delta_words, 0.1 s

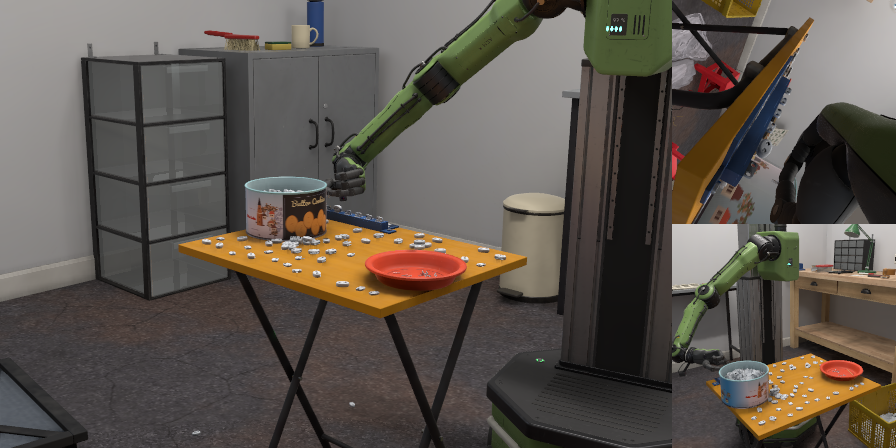R -16 386 1843, -67 10 -74, 74 -2 -67, 0, tips 17 40 106, 19 52 108, 6 44 67, -10 41 59. Base. Camera 444, 0 24 97, 100 -1 0

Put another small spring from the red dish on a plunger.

R left 1 down 5 tipaway 0t500503499i500498499m500500501r500500500 B500500500
